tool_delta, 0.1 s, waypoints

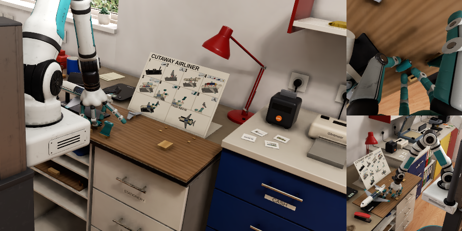R -233 612 1319, 12 97 19, -52 23 -82, 35, tips 0 -26 147, 113 -37 129, 15 21 146, -15 21 147, -113 -36 129. Base. Camera 661, 5 39 92, 99 -13 0

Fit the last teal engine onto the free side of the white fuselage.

R500501507500500499501t500500500i500500500m500500501r500500500l500500501 B500500500
